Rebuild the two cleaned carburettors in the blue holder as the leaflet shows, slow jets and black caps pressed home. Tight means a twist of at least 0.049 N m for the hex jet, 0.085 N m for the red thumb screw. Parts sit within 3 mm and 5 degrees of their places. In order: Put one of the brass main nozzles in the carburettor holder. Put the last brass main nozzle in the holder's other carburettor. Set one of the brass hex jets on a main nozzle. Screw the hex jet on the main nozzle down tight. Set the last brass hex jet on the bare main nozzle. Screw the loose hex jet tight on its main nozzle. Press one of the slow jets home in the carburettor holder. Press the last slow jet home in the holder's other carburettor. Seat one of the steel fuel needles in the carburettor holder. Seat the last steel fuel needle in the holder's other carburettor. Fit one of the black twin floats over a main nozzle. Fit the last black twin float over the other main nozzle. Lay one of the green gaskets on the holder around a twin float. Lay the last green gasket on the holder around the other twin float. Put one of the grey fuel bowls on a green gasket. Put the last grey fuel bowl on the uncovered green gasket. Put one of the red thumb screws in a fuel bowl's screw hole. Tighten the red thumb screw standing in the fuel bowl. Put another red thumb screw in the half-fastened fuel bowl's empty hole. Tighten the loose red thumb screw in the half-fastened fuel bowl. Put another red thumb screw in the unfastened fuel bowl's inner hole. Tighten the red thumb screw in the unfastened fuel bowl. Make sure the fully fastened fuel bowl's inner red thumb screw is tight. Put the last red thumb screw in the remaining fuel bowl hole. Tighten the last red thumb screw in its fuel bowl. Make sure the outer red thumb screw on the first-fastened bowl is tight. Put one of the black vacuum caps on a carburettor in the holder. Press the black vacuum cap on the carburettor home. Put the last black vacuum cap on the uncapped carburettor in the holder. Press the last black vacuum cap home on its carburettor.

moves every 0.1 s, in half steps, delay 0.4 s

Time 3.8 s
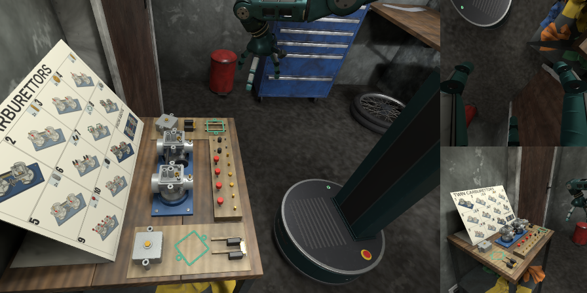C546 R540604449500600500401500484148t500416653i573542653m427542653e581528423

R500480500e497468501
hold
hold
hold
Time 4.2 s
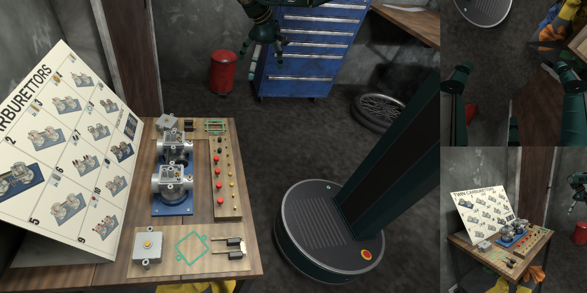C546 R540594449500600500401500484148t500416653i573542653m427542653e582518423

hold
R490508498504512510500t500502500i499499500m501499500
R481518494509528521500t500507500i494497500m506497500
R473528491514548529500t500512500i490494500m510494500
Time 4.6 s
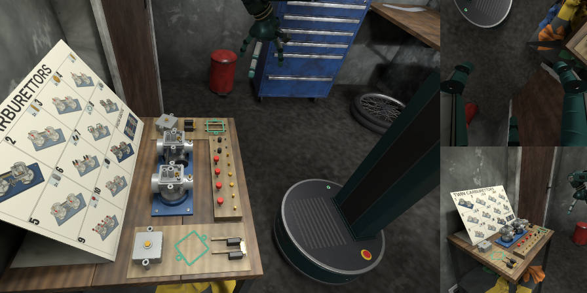C546 R540594449500600500401500484148t500416653i573542653m427542653e581517423

R470528488514562534500t500511500i490494500m510494500
R476526484510570534500t500508500i491495500m509495500
R488522480506574533500t500505500i491495500m509495500
R501516477502576527500t500504500i491495500m509495500
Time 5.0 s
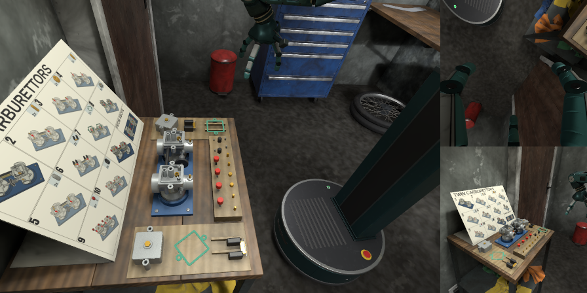C546 R536597449489599507401489502137t500423653i567538653m433538653e585523421

R512512470497576523500t500506500i491495500m509495500
R521508463491574518500t500507500i491495500m509495500
R532506457488574514500t500508500i490494500m510494500
R542502450484572509500t500508500i490494500m510494500
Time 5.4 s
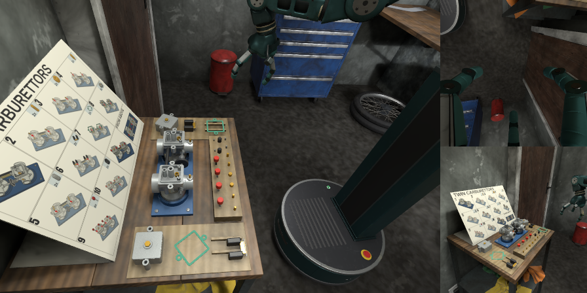C546 R533601445475594522419467548113t500433653i555532653m445532653e594534417

R552500441479570504500t500508499i490494497m510494497
R557494432474568500500t500508500i490494492m510494492
R564490426469564496500t500508500i490494488m510494488
R571484419467560491500t500511498i490494487m511494487
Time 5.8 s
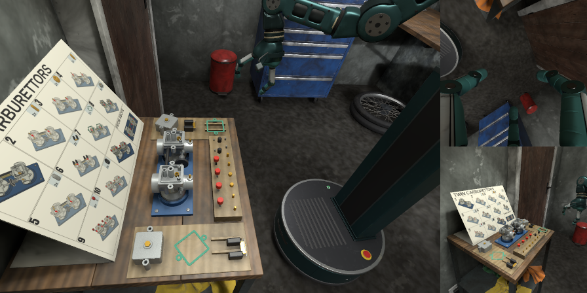C546 R539602437479594528457465584089t500442653i544525653m456525653e606543412

R575480416467556487500t500512492i490494491m510494491
R564480426471544486500t500512489i491495496m509495496
R548482446477530488500t500512487i492495499m508495499
R524490471488516493500t500511491i490494499m510494499
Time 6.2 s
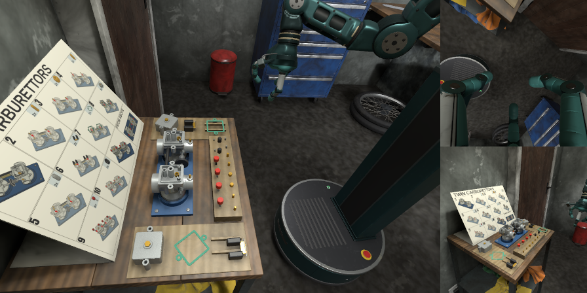C546 R552600421491598515499484599060t500453652i530517641m470517641e618550407

Rt500508495i495497499m505497499
Rt500506499i495497500m505497500
Rt500505500
Rt500504500i498499500m502499500
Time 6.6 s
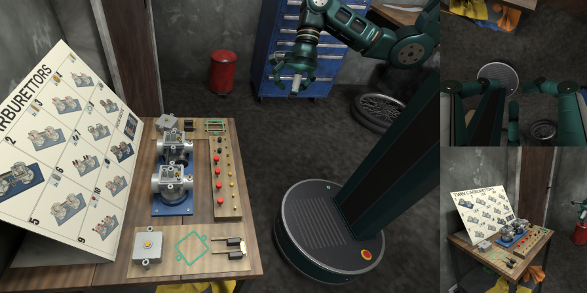C546 R563597409500600501522499598033t500470638i519511637m481511637e627553404

Rt500506500
Rt500506500
R500500500t500505500 B501500501
Rt500501499i498499499m502499499 B506500508
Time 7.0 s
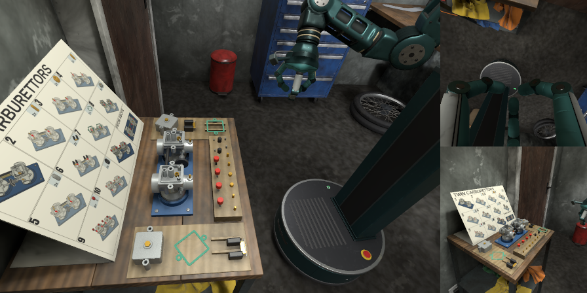C546 R562597409500600501522499597021t500477637i514508637m486508637e627553404

Rt500502498i495497497m505497497 B515500520
Rt500501500i500500501m499500500 B526501536
R493502495i502501501m498501501 B536502549
B545502560
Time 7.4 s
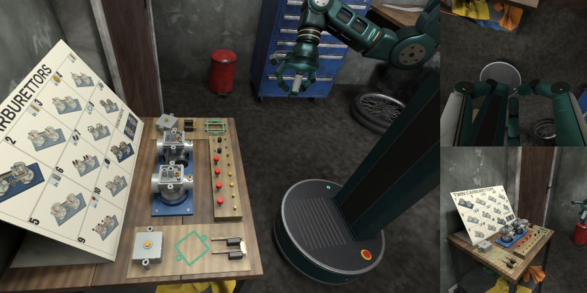C546 R562597409500600501522499598016t500482636i514508636m486508636e626553403

B551503567
B556504575
B558504580
B559504579
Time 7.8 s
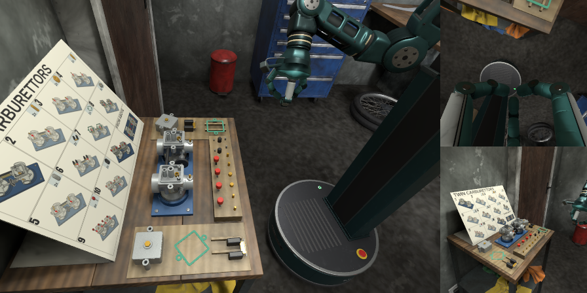C546 R549597392500600500509500600016t500483636i514508636m486508636e613553395

B558504577
B555504573
B549503566
B542503556
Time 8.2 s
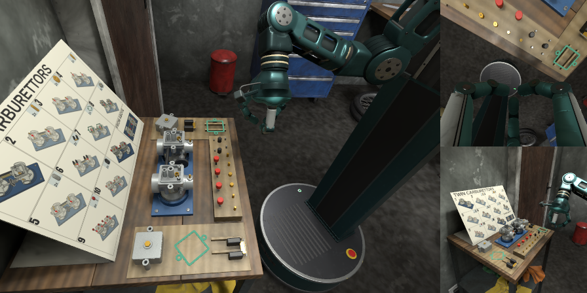C546 R530597360500600501487499599016t500483636i514508637m486508636e592553377

B534502544
B524501531
B513501516
R501498507
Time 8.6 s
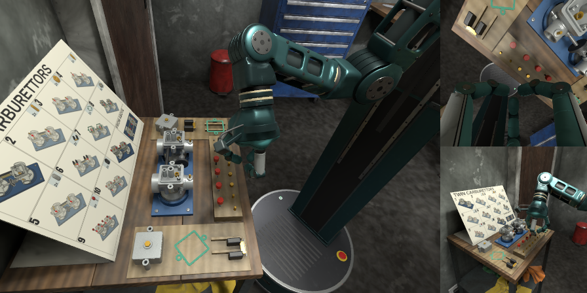C546 R520597328500600501468499595016t500483636i514508637m486508636e578553357

hold
R502498505
hold
hold
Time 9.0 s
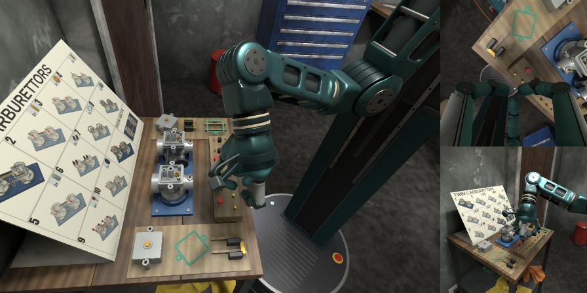C546 R518597318500600501463499593016t500483636i514508637m486508636e574553350

hold
hold
hold
hold
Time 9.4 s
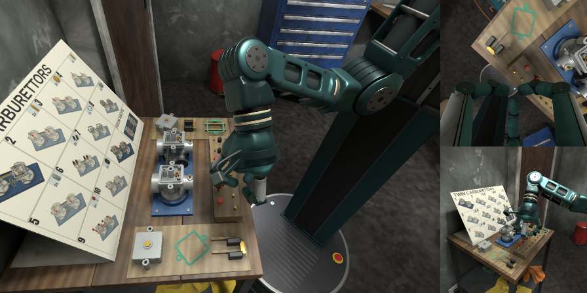C546 R518597319500600501463499593016t500483636i514508637m486508636e574553351

hold
hold
hold
hold
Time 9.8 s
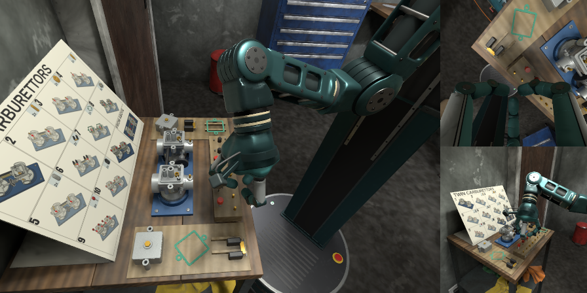C546 R518597319500600501463499593016t500483636i514508637m486508636e574553351

hold
hold
hold
hold
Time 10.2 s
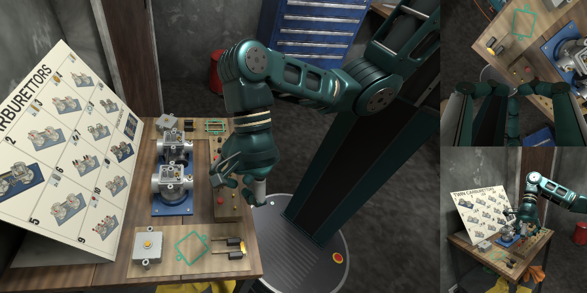C546 R518597319500600501463499593016t500483636i514508637m486508636e574553351

hold
R500490500
R500480500500502500500
R500484500500514500500
R500498500500530500500
R501514498500546500500
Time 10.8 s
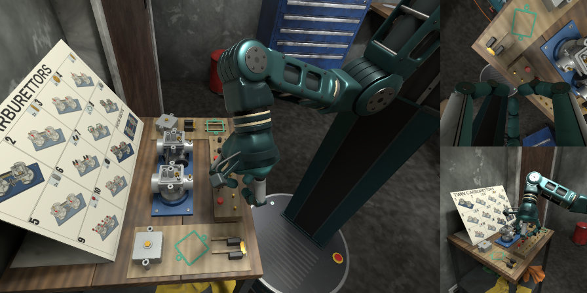C546 R518597319500600501463499593016t500483636i514508637m486508636e574553351

R499524497500560500500
R499542497500574500500
R499554497499582502500
R501552498499574502500
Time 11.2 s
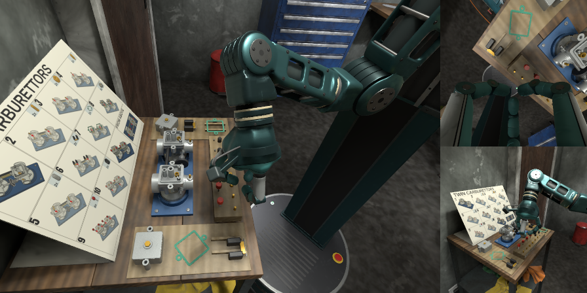C546 R518595319500600501476499597016t500483636i514508637m486508636e577554351

R501542498499562502500
R501532498499546502500
R499522497499530502500
R500512500499516502500
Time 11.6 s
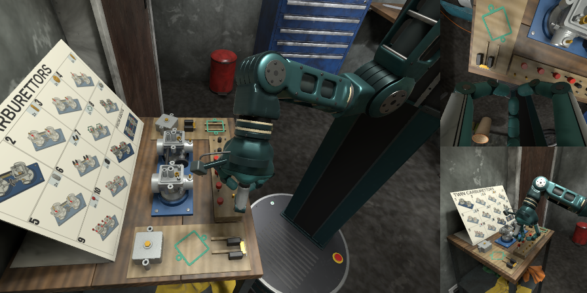C546 R518604318501600501527499596016t500483636i514508637m486508636e586556353

R500504500
hold
hold
hold
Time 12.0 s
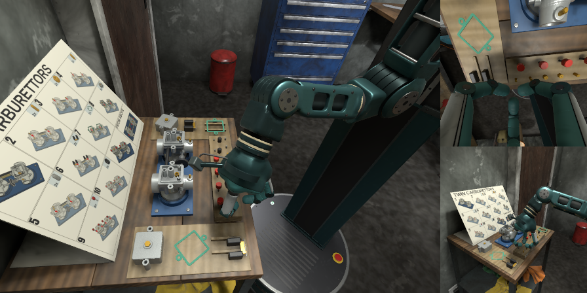C546 R518609318500600500553500585016t500483636i514508637m486508636e589556354

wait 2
R499516504
R499534508
R499546508
R500546506
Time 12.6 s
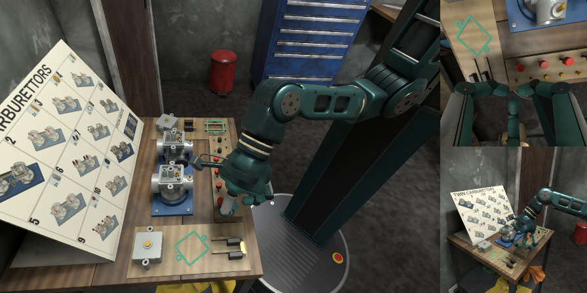C546 R518610318500600500555500583016t500483636i514508637m486508636e590556354

R499538504
R499528502
R500516500
hold
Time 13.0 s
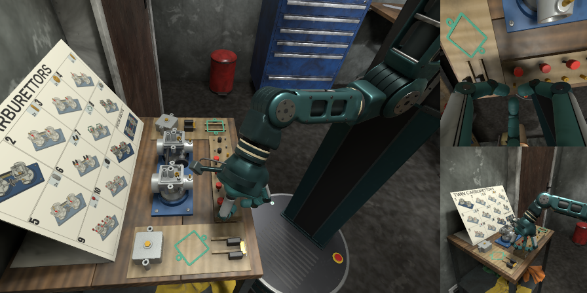C546 R518617319500600500555500583016t500483636i514508637m486508636e590556354

Ri500500501
Rt500500501
hold
hold
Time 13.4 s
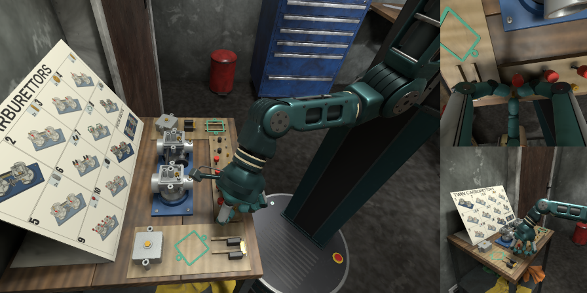C546 R517621319499600500555501583016t500484636i514508636m486508636e590556354

R502504501m500500501
R502500501m500500502
R502500501i501500502
R502500501t500499501
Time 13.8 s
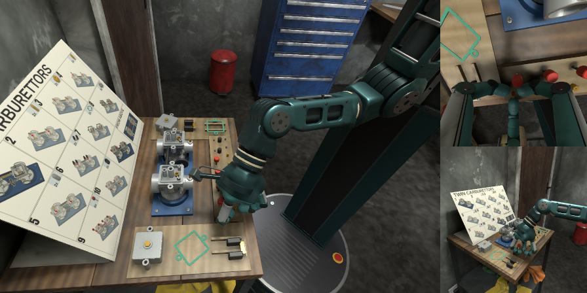C546 R517621319499600500555501583015t500484636i514508636m486508636e590556354

Rm499501501
hold
Rt500501500i499500500m500500501
Rt500506500i495497500m505497500
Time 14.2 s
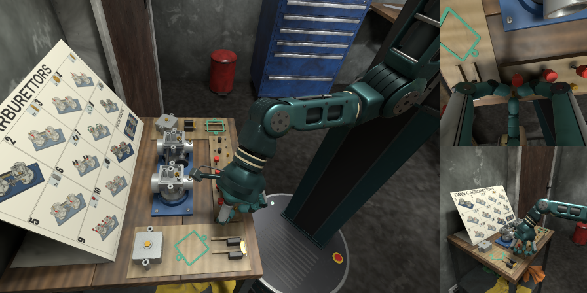C546 R517620319500600500555500583015t500484636i514508637m486508637e590556354

hold
Rt500505499i495497499m505497499
Rt500505499i495497499m505497499
Rt500505500i495497500m505497500
Rt500500499i499499499m501499499
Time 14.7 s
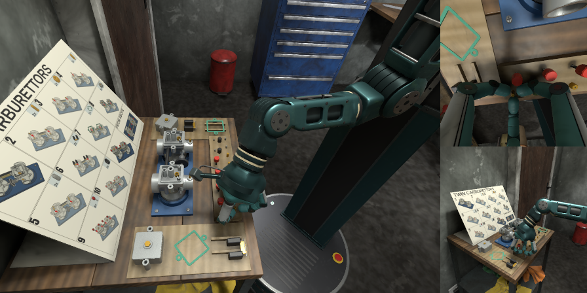C546 R518620319500600500555500583010t500487637i511507637m488507637e590556354

Rt500502497i496498496m504498496
hold
R498494499
R500486500
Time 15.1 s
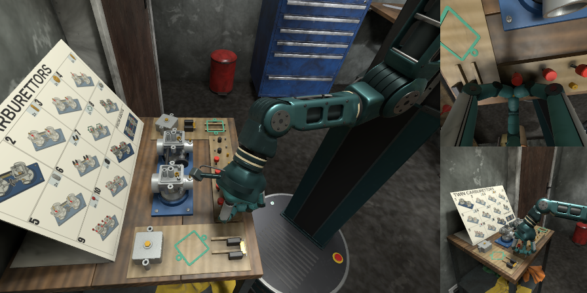C546 R518620319500600500555500583002t500491637i508505638m492505638e590556354

R500474500
R500466500
R488458504
R468454509
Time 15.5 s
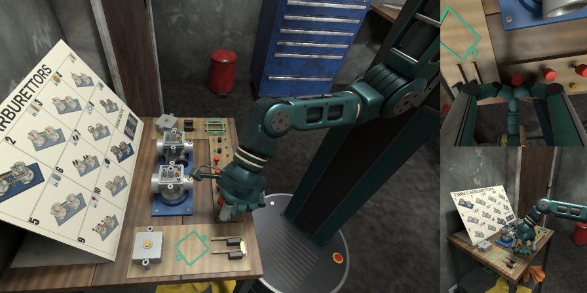C546 R517619319500600500555500583001t500490636i508504636m492504636e590556354

R444448516500498500500
R425442522
R407440528501496498500
R390444532
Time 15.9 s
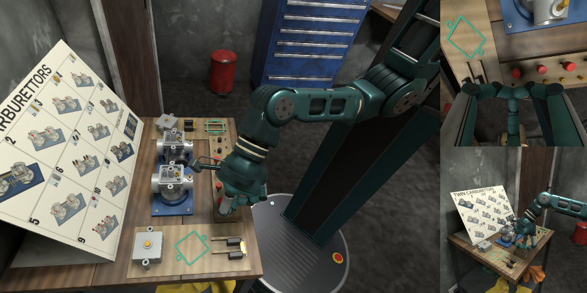C546 R515611320500600500555500583001t500490636i508504636m492504636e588556354

R392454532500498500500
R409464528499498502500
R434472521
R454478514500498500500
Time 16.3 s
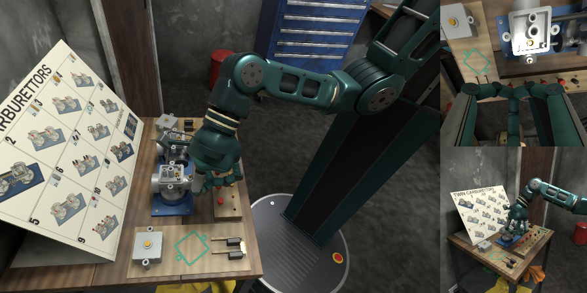C546 R497600325500600500553500585001t500490636i508504636m492504636e570552352

R474488507
hold
R498500499
hold
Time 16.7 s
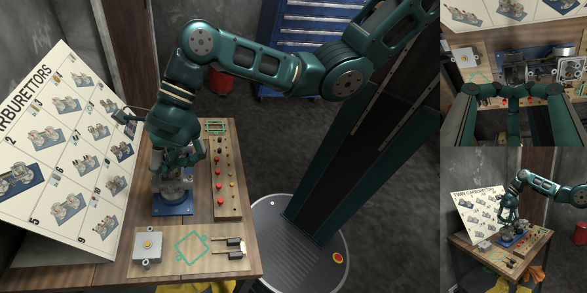C546 R482593330500600499552500585001t500490636i508504636m492504636e556546352

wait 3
R502510501
R504518501
R504524501
R502522501
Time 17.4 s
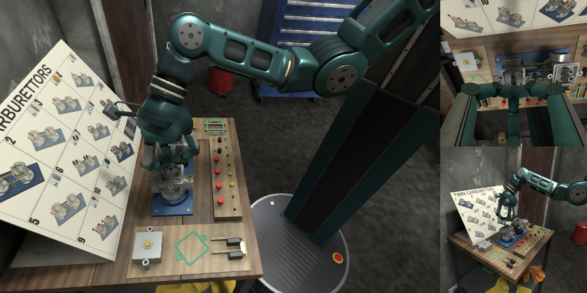C546 R480593330500600500552500585001t500490636i508504636m492504636e554545352

R500520500
R500516500
hold
R500502500
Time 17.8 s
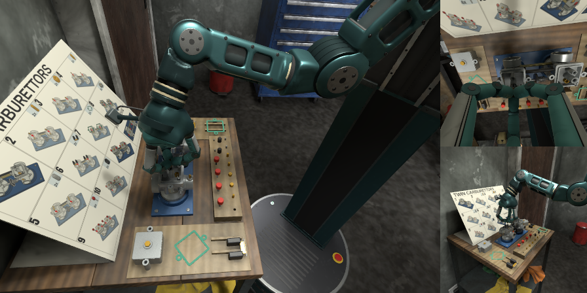C546 R481596331500600500552500585001t500490636i508504636m492504636e555546352

hold
hold
Rt500501500i498499499m502499499
Rt500501500i499500500m501500500
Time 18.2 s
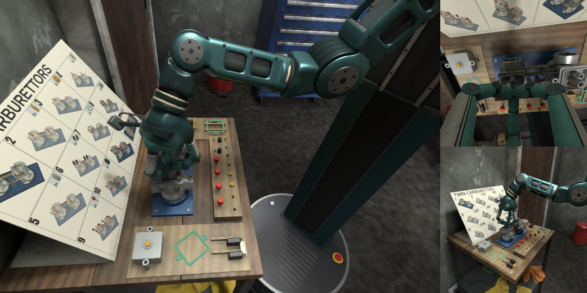C546 R481599331500600500552500585001t500490636i508504636m492504636e555546352

Rt500499500i501500500m499500500
Rt500498500i502501500m498501500
Rt500497499i502501499m498501499
Rt500497499i503501499m497501499
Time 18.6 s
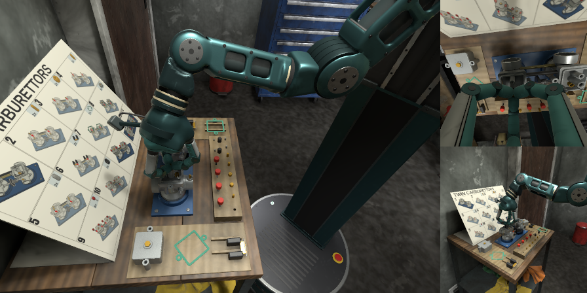C546 R481599331500600500552500585002t500490636i508504636m492505636e555546352

Rt500496500i504503500m496502500
hold
hold
hold
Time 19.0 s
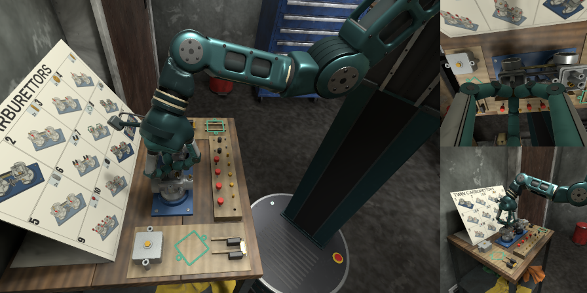C546 R481599331500600500552500585006t500488636i510506636m490506636e555546352

R500496500m499501500
R500486500
R509482499
R527492498500498500500
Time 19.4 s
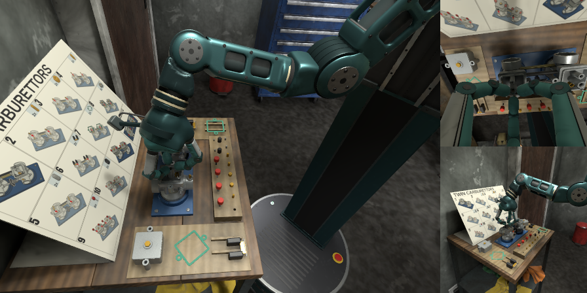C546 R481599331500600500552500585014t500484636i513508636m487508636e555546352

R552510495500496500500
R571524494500494500500
R590538491500492500500
R605556490500490500500
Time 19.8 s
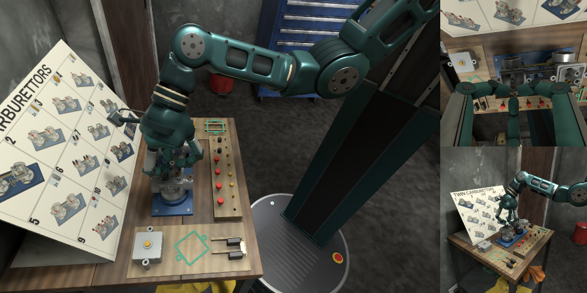C546 R482597331500600500552500585015t500484636i514508636m486508636e556546352

R605562490500490500500
R592556491501492498500
R568542493
R547530495500496500500
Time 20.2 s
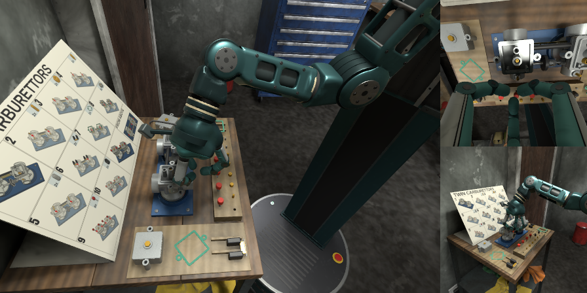C546 R500604329500600500547501588015t500484636i514508636m486508636e574553353

R529518499
hold
hold
R498500499
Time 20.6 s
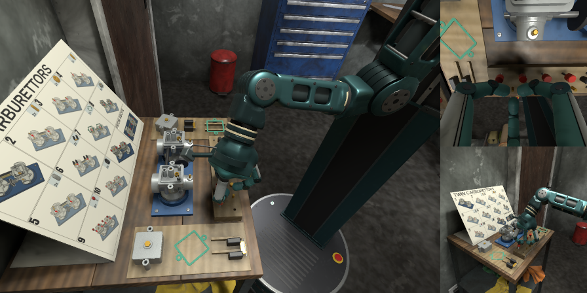C546 R515613327500600500543500590015t500484636i514508636m486508636e588556355

hold
hold
hold
hold
R500514500
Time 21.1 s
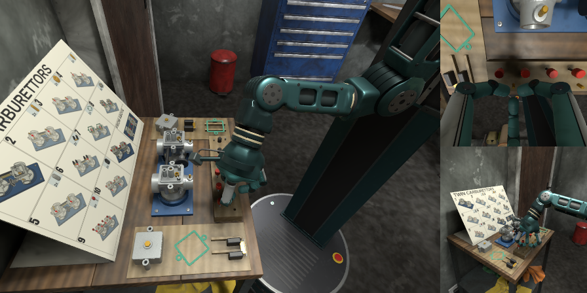C546 R517614327500600500543500590015t500484636i514508636m486508636e589556355

R499526502
R499530502
R500524500
R500516500
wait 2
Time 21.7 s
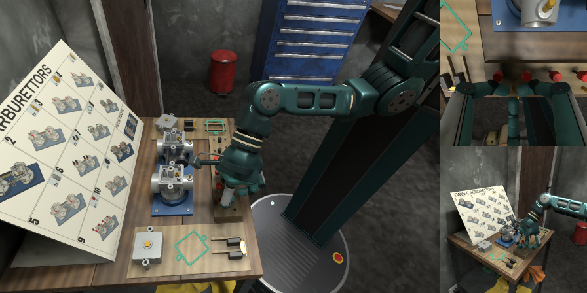C546 R517618328500600500543500590015t500484636i514508636m486508636e589556355

hold
Rt500505500i496498500m504498500
hold
Ri496498500m504498500
Rt500504500i496498500m504498500
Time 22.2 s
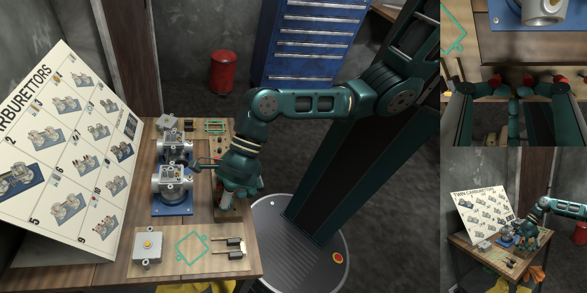C546 R517620328500600500543500590015t500484636i514508636m486508636e589556355

Rt500504500i496498500m504498500
Rt500504500i496498500m504498500
Rt500500499i499499499m501499499
Rt500502498i497498497m504498497
